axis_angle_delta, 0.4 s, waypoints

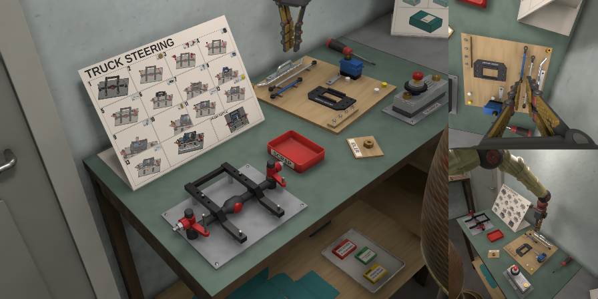R 752 -44 1029, -1 0 -100, 93 38 -1, 13. Base. Camera -200 773 1621, 68 -40 -61, -55 -83 -7

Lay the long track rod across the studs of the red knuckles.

position: 3.4 -3.5 -3.2; rotation: -0.01 -0.02 -1.00 10.5
base: 0.0 0.0 0.0
